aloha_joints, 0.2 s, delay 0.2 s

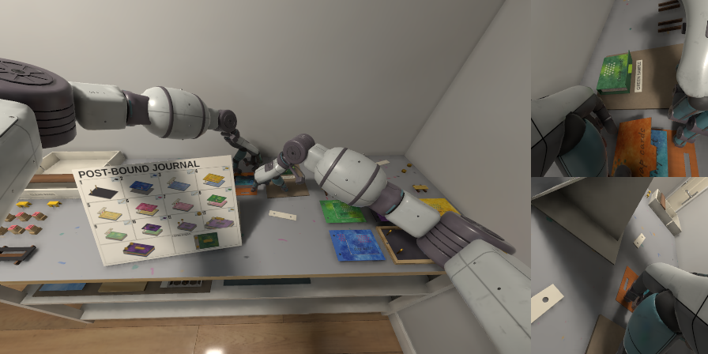R joints 85 29 -64 96 71 -67 -40, 735 39 22, 24 -7 -97, -3 100 -8, 84, tips 21 -13 152, 20 127 153, 9 54 93. L joints 126 33 -122 76 120 -46 -19, 822 148 36, -27 12 -96, -60 76 26, 32, tips 23 -22 137, 24 -95 139, 8 -54 93. Torso joints 432. Base. Head 5 43. Camera 219 7 571, 73 6 -68, 9 -100 0
[2.198, 0.572, -2.135, 1.331, 2.092, -0.804, -0.326, 0.27, 0.023, -0.022, 0.137, 0.024, -0.095, 0.139, 0.008, -0.054, 0.093, 1.476, 0.498, -1.115, 1.669, 1.234, -1.169, -0.705, 0.70, 0.021, -0.013, 0.152, 0.020, 0.127, 0.153, 0.009, 0.054, 0.093, 0.432, 0.000, 0.000, 0.000, 0.088, 0.749]

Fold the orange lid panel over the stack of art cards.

[2.196, 0.570, -2.134, 1.327, 2.092, -0.804, -0.327, 0.28, 0.024, -0.021, 0.137, 0.023, -0.095, 0.138, 0.008, -0.054, 0.093, 1.480, 0.491, -1.125, 1.661, 1.222, -1.177, -0.700, 0.73, 0.021, -0.013, 0.152, 0.022, 0.134, 0.151, 0.009, 0.054, 0.092, 0.432, 0.000, 0.000, 0.000, 0.088, 0.746]
